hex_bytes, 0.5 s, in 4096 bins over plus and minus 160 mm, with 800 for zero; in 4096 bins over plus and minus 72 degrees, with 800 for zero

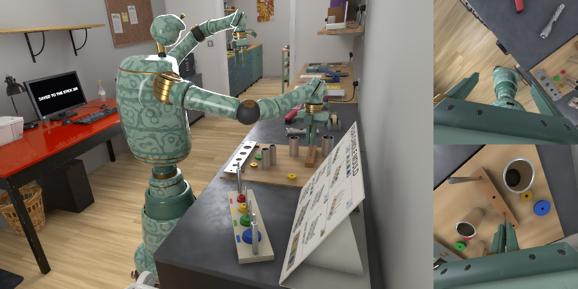R 340 468 1089, -6 99 -8, 76 0 -65, 5. L 108 201 1543, 0 100 0, 24 0 -97, 110. Base. Camera 569, -3 38 92, 100 8 0

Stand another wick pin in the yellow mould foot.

7A68006CC800800800FFF800800800800800800000800800800
